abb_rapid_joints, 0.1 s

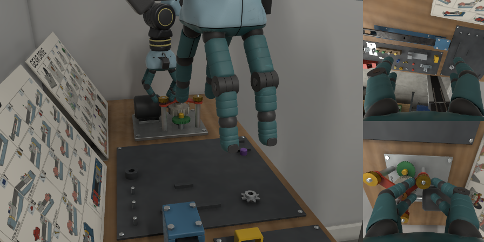R joints 25 78 -53 93 76 -64 20, 391 -457 960, 0 0 -100, 100 -9 0, 29, tips 18 -23 131, 19 23 131, -19 23 131, -19 -23 131. L joints 73 40 -70 98 -102 100 -35, 489 163 1156, 0 0 -100, 0 -100 0, 112, tips 19 66 131, 19 -66 131, -19 -66 131, -19 66 131. Torso joints 899. Base. Camera 627 473 1286, -28 -88 -39, -95 31 -2
T_ROB_R: MoveAbsJ [24.7,77.6,-52.6,93.3,75.8,-63.8,19.9], vmax, fine, tool0;
T_ROB_R: g_MoveTo 29.2;
T_ROB_R: Set_thumb [18.4,-22.7,131.0];
T_ROB_R: Set_index [18.6,22.7,131.2];
T_ROB_R: Set_middle [-18.6,22.9,130.9];
T_ROB_R: Set_ring [-18.6,-22.6,130.8];
T_ROB_L: MoveAbsJ [72.6,40.1,-69.8,98.1,-102.1,100.3,-35.4], vmax, fine, tool0;
T_ROB_L: g_MoveTo 111.7;
T_ROB_L: Set_thumb [18.6,66.1,131.0];
T_ROB_L: Set_index [18.6,-66.1,131.0];
T_ROB_L: Set_middle [-18.6,-66.1,131.0];
T_ROB_L: Set_ring [-18.6,66.2,131.0];
Set_torso [898.9];
Set_base [0.0,0.0,0.0];

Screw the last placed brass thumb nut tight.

T_ROB_R: MoveAbsJ [26.7,75.5,-53.1,91.7,74.7,-65.2,-16.5], vmax, fine, tool0;
T_ROB_R: g_MoveTo 29.0;
T_ROB_R: Set_thumb [18.4,-22.5,131.0];
T_ROB_R: Set_index [18.6,22.6,131.3];
T_ROB_R: Set_middle [-18.6,23.2,130.8];
T_ROB_R: Set_ring [-18.6,-22.9,130.8];
